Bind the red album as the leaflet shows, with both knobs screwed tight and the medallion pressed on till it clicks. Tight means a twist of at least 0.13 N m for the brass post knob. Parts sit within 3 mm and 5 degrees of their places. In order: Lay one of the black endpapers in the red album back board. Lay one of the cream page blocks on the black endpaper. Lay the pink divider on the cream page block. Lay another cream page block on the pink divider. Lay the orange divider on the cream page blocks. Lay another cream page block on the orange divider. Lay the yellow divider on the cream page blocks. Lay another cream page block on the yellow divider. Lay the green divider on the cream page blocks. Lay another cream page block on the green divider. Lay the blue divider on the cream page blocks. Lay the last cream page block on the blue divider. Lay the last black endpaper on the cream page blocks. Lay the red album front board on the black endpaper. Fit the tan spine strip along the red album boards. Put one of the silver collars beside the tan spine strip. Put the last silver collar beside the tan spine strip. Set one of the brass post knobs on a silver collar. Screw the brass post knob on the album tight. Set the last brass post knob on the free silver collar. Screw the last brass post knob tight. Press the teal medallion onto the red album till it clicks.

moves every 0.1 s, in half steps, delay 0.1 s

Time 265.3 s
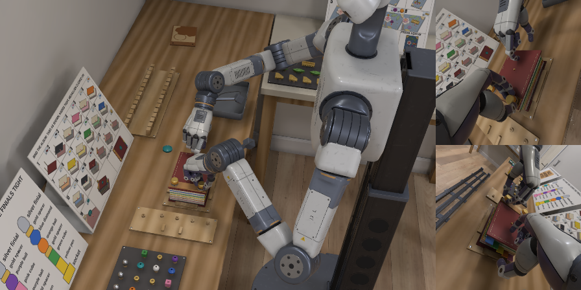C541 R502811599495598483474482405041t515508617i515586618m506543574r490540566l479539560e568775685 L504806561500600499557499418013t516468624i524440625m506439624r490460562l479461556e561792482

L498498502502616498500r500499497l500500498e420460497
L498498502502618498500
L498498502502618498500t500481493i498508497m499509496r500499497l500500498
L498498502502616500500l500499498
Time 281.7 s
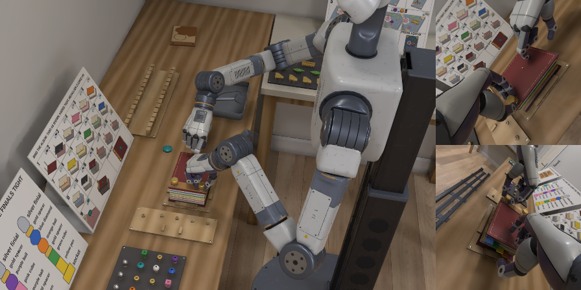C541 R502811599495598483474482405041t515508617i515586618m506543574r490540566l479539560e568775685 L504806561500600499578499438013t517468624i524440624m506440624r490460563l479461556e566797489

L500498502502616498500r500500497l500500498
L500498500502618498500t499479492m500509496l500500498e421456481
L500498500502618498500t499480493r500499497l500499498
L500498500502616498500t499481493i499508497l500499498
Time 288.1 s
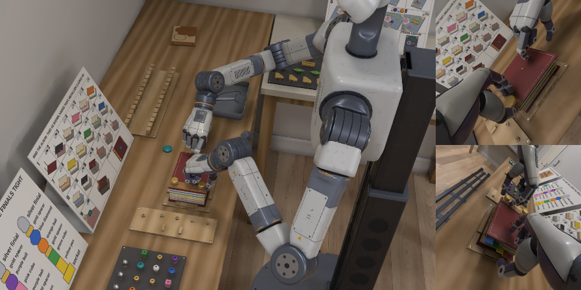C541 R502811599496598483474482405041t515508617i515586618m506543574r490540566l479539560e568775685 L503806561500600501587500451028t516475625i524432626m506432625r490459563l478461559e562793483

L502500502498386500500r500500502
L502500502498392500500
L500500502498402500500e534524647
L502500502498424500500t499494500i500506500m500504501e550516645
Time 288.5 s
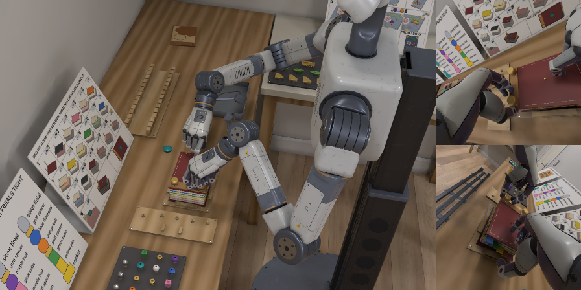C541 R502811599496598483474482405041t515508617i515586618m506543574r490540566l479539560e568775685 L503806561500600501597500525028t516475625i524432626m506432625r490459566l479461560e566802508

hold
L504500500496510498500t500494500i499506500m500505500
L500502498496562500500i499502500
L498502498498598500500t501493498i499503499m500503499l500500499
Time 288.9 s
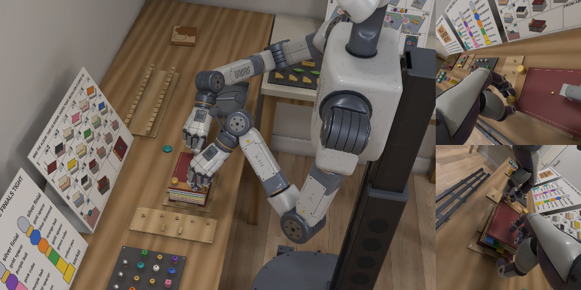C541 R502811599495598483474482405041t515508617i515586618m506543574r490540566l479539560e568775685 L503806561500600500585500552018t515470625i524438626m506436626r490459566l479461560e573804525

L500502498500614500500t501485495i499506498m500506498r500500497l500500497
L500500498500616500500t501476491i499510496m500509496
L498498498502616500500r500500497
L498498498502616500500t498477491i498511496m499510495r500500497l501499498
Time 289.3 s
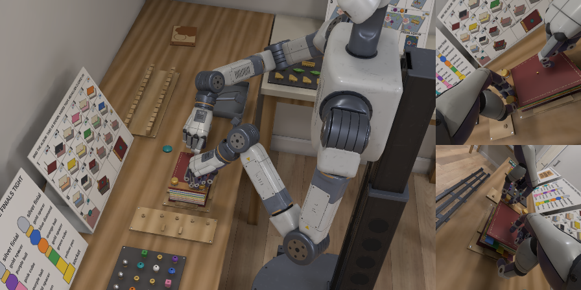C541 R502811599495598483474482405041t515508617i515586618m506543574r490540566l479539560e568775685 L504806561500600499599500485012t519467624i523440625m506439625r490460563l479461557e572802504

L498498498502616500500i498510497m499509496l501499498
L498498500502616500500r500500497l501499498
L496498500502616498500r500500497l500500498e425442435
L496498500502616498500t497479492l500500498
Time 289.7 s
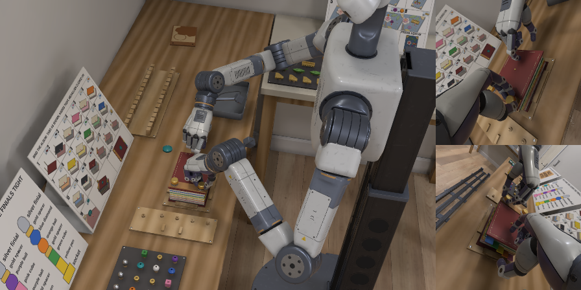C541 R502811599495598483474482405041t515508617i515586618m506543574r490540566l479539560e568775685 L504806561500600499561499420011t519467624i523441625m505440624r490459561l479460555e562793483

L496498500502616498500t496480493r500499497l500500498e418458491
L496498500502616500500t496481493i499509497m500508497l500499498
L496498502502618500500t496482494m500507498
L496498502502618500500t495483494i499508497r500499499l500499499
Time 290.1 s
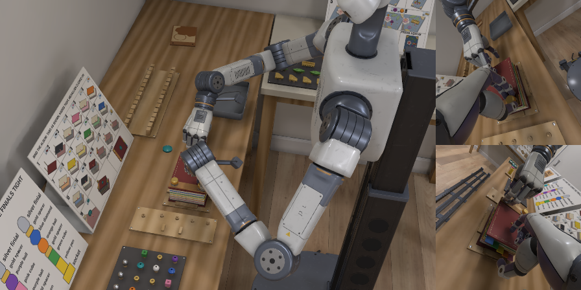C541 R502811599495598483474483405041t515508617i515586618m506543574r490540566l479539560e568775685 L504806561500600499488499401011t519467624i523441625m505440624r490459557l479459552e547784479

L496498502500618498500m501506497l500499499e409460550
L496498502500598498500t497491497i499504498m500504498e417450537
Lt500499500i500501500m500501500l500501500
L498498502500496500500t500502500i500498500m499499500r500501500l500501501
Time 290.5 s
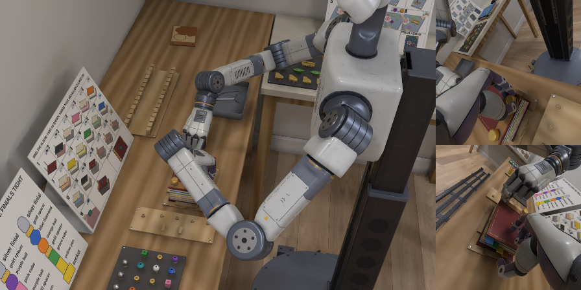C541 R502811599495598483474483405041t515508617i515586618m506543574r490540566l479539560e568775685 L504806561500600500424500436012t519467624i524440625m506439625r490458556l478458551e531776486

L500498502500440500500t499504500i500497500m500496500
L500500502500404500500t498507500i500493500m500493500r500501502l500500501
L500500500500386500500t497507500i500493500m500493500r500500504l500500503
L500500500500384500500t497504500m501497500r500501504l501501503
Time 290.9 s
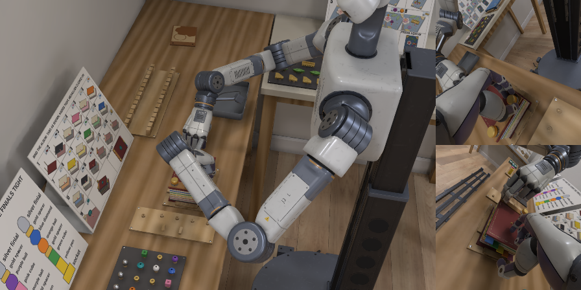C541 R502811599496598483474482405041t515508617i515586618m506543574r490540566l479539560e568775685 L503806561500600500452500412024t518473624i524435625m506434625r490459558l478459552e538777478

L500498500502384502500i500498500r500501506
L502500502502384502500l501502503e574526474
L502500500500386502500t499499500r500499503l501502503
L502500502500386500500r500500502e566554530
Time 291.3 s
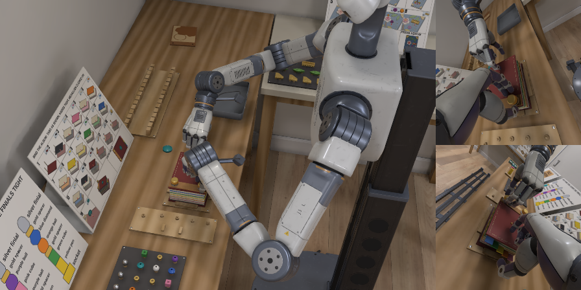C541 R502811599495598483474482405041t515508617i515586618m506543574r490540566l479539560e568775685 L503806561500600500519500402029t516475624i524431625m506432625r490460563l479460555e549780472

L500500502500384500500l500500502
L500500502500384502500r500500502
L500500500500382502500
L500500502498384502500l500499501
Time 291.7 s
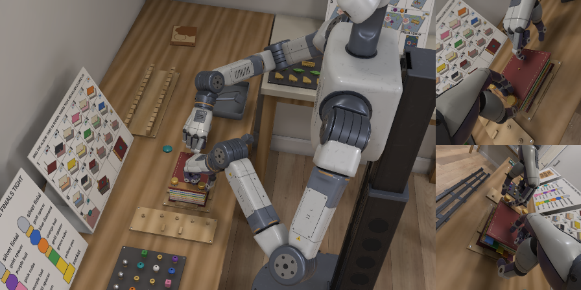C541 R502811599495598483474482405041t515508617i515586618m506543574r490540566l479539560e568775685 L503806561500600500582500442028t515475624i524431625m507432625r491460566l479462559e560791481

L500500502498384500500
L502500502498388500500
L502500502498398500500e513526632
L502498502498408500500t500497500i500503500m500502500e543522654
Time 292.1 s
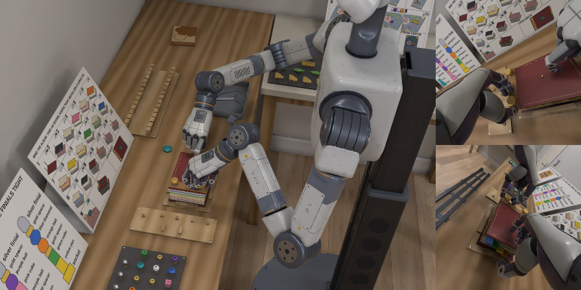C541 R502811599496598483474482405041t515508617i515586618m506543574r490540566l479539560e568775685 L503806561500600501599500516028t515475624i524431625m507432625r491460566l479461559e566801505

L502500502498438498500t500495500i500504500m500504500e549512629
L506502503496478498500t500499500i500504500
L502502500496532500500t500501500i500504500m500504501
L500502498498578500500i500504500m500504501
